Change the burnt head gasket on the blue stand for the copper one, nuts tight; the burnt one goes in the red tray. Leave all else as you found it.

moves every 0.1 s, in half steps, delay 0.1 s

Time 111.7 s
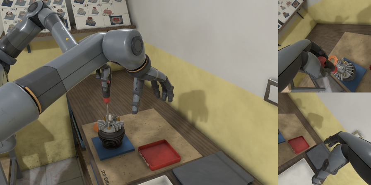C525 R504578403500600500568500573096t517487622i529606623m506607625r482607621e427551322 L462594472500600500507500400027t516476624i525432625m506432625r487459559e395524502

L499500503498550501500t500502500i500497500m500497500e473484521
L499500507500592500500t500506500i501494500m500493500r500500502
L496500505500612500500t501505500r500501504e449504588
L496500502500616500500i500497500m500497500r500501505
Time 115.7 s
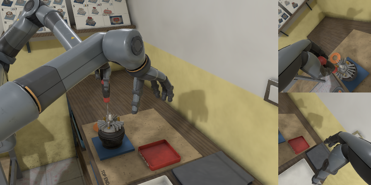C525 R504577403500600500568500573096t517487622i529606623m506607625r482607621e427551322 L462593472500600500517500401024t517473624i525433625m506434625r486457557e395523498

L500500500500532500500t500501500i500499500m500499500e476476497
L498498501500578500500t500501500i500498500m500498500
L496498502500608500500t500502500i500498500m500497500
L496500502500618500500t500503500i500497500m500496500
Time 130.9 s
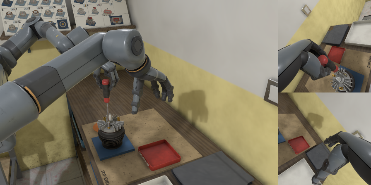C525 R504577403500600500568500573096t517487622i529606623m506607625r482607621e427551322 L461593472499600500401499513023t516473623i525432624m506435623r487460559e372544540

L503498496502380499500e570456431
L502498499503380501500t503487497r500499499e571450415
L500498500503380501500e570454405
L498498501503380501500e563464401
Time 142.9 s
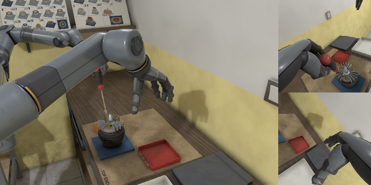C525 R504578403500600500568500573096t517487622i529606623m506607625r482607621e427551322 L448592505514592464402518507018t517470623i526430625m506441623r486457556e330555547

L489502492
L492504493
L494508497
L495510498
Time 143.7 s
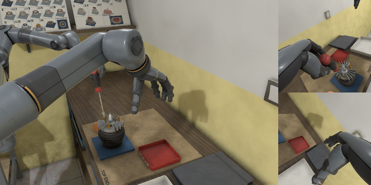C525 R504577403500600500568500573096t517487622i529606623m506607625r482607621e427551322 L446594503515592464402519507018t517470623i526430625m506441623r486457556e328555547

hold
hold
hold
hold
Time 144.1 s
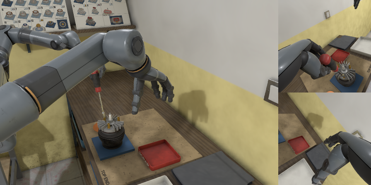C525 R504578403500600500568500573096t517487622i529606623m506607625r482607621e427551322 L446594503514592464402518507018t517470623i526430625m506441623r486457556e328555547

L502504512493500499500
L507506521487502500500
L507502512489502501500
L505498497
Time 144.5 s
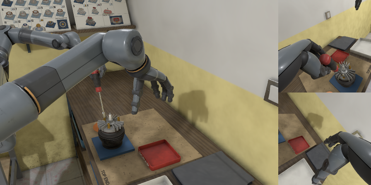C525 R504577403500600500568500573096t517487622i529606623m506607625r482607621e427551322 L446595505514590459402518506018t517470623i526430625m506441623r486457556e328555547

L503496494
L503496496
L502500499
L503502496
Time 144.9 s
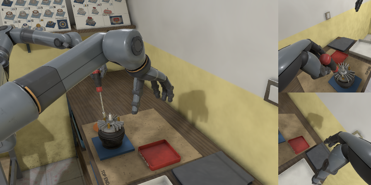C525 R504578403500600500568500573096t517487622i529606623m506607625r482607621e427551322 L447595505514590458402518507018t517470623i526430625m506441623r486457556e329556547

L509498479510500506500
L516490462522498511500
L520490451526486516500
L522492448526478516500
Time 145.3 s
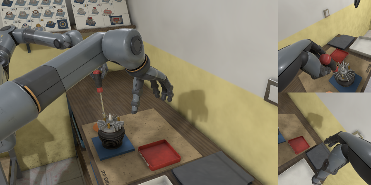C525 R504577404500600500568500573096t517487622i529606623m506607625r482607621e427551322 L449594501510593465401513507018t517470623i526430625m506441623r486457556e335556549

L524496451529510512500
L525498457527546508500
L516498475516540505500
L505500493
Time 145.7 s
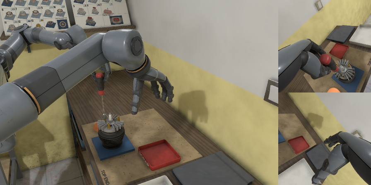C525 R504578403500600500569500573096t517487622i529606623m506607625r482607621e427551322 L453593491500599485401502517018t517470623i526430625m506441623r486457556e352556549

hold
L497500499499500498500
hold
hold
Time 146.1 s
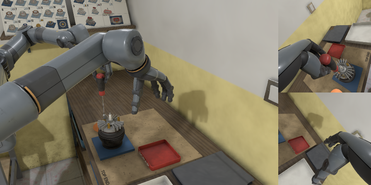C525 R504577403500600500568500573096t517487622i529606623m506607625r482607621e427551322 L454593490498599488403501523018t517470623i526430625m506441623r486457556e354556549

L501504502
L500510500
L498512501
L498512501m500501499
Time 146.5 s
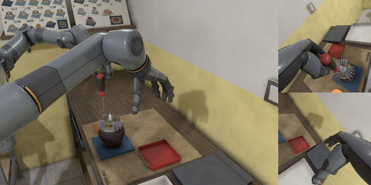C525 R504578403500600500568500573096t517487622i529606623m506607625r482607621e427551322 L454594490499599488403501523018t517470623i526430625m506441623r486457556e354557549

L500500500
hold
hold
hold
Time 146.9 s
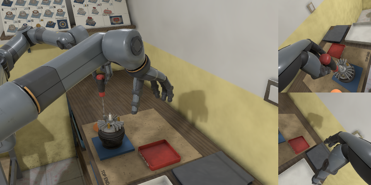C525 R504578403500600500568500573096t517487622i529606623m506607625r482607621e427551322 L454594490499599488403501523018t517470623i526430625m506442622r486457556e354557549

hold
hold
L499498498513462502500
L500498496524422503500t501488497i499512497
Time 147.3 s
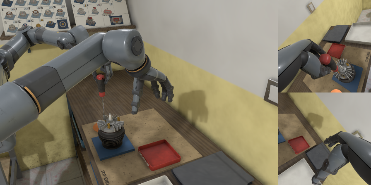C525 R504577403500600500568500573096t517487622i529606623m506607625r482607621e427551322 L454594490499599488403501523018t517470623i526430625m506442622r486457556e354557549

L499498494522400502500
L500498496510392502500t502489497m500499500
L502500499504388500500i499511498e592472460
L503500501502386499500t503490498
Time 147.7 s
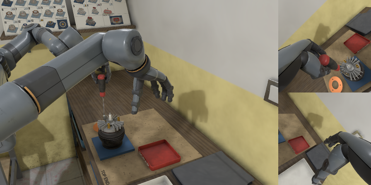C525 R504577403500600500568500573096t517487622i529606623m506607625r482607621e427551322 L454594490499600499410499457018t516470623i526430625m506441623r486457556e367553546

L501500502503384501500i499512498e583434429
L500500500503386501500t502491498i499511497e562396407
L500500500505384502500t501495499i500505499e546386390
L500500500503384501500t500499500i500499500e537396377
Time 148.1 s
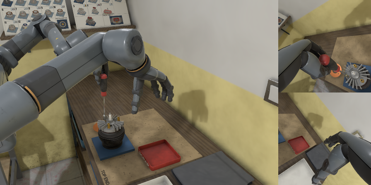C525 R504577403500600500568500573096t517487622i529606623m506607625r482607621e427551322 L454594490500600499471499404019t516471623i526431625m506441622r486457556e383539531

L503500496502414499500t501500500i500498500m500499500e524426395
L508500489502462499500t501501500i500497500m500498500e513462434
L509500491500516500500t502501500i500497500m500497500e491468466
L504500498500564500500t501503500i500497500m500496500e462470502
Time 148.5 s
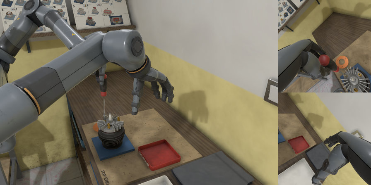C525 R504578403500600500569500573096t517487622i529606623m506607625r482607621e427551322 L454594488500600500530500405022t515473624i526428625m506439623r486457556e388524511

L498500501500592500500t501509500i501494500m500487502r500501504
L498500501500600500500t501510500i500497500m500485502r500502506
L501500502500602500500t501506499i500500499m500488501r500502508
L501500502498602501500t501501500m500497500
